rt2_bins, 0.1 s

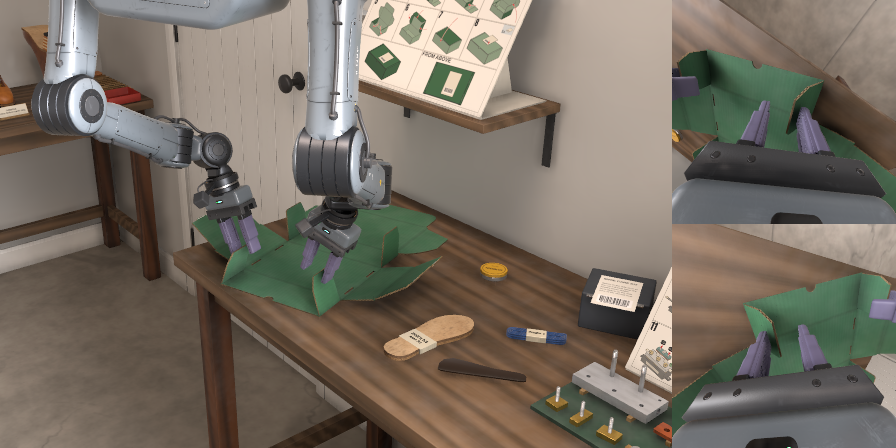R 214 -86 76, 1 35 -94, 1 94 35, 40. L 215 92 76, -1 -35 -94, 1 94 -35, 40. Base. Camera -1021 -898 850, 77 48 -42, 53 -85 0

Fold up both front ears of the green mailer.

0 128 135 123 137 128 128 145 128 121 123 119 129 128 147 128 128 128
